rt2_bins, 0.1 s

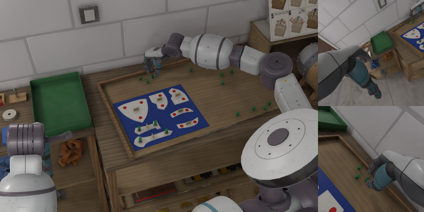R 1030 -49 59, 3 1 -100, 96 29 3, 22, tips 22 36 153, 34 79 154, 10 79 154. L 561 563 310, 0 0 -100, -100 0 0, 119, tips 21 14 152, 30 -130 154, 6 -130 154. Base. Camera -179 544 1221, 61 -32 -72, -45 -89 1

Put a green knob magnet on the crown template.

0 128 128 124 128 128 129 217 128 130 128 128 126 128 128 126 128 128 128 128 128 128 128 0 128 128 128 128 128 128 128 128 128 128 128 128
